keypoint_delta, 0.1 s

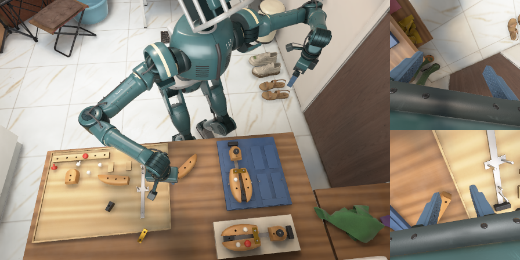R -104 878 232, 0 100 1, -100 0 5, 52. L 469 775 687, -1 100 0, 59 0 81, 110. Base. Camera 1756, 1 89 46, 100 -2 0

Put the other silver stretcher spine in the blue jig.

R431500495500500507500500494 L500500500500500500500500500 B500500500
